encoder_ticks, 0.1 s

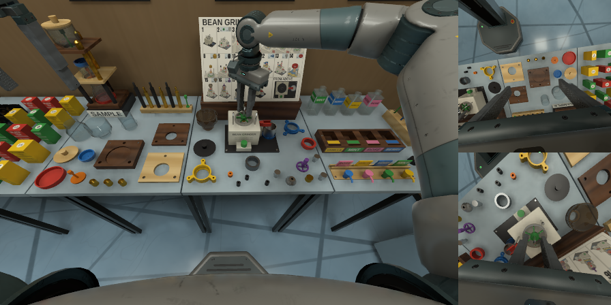R joints 104 20 -102 87 -77 83 -70, 649 -65 140, 0 0 -100, 71 70 0, 33. L joints 130 64 -99 107 -64 111 -133, 479 408 351, 0 0 -100, 0 100 0, 128. Torso joints 677. Base. Camera 131 1 545, 61 -1 -79, -1 -100 0
3228,2279,884,3042,1174,2991,1256,33,3530,2776,926,3265,1316,3309,529,128,677,0,0,2048

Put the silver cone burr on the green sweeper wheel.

3272,2295,910,3056,1211,3036,1252,33,3531,2776,926,3266,1316,3309,530,128,677,0,0,2048
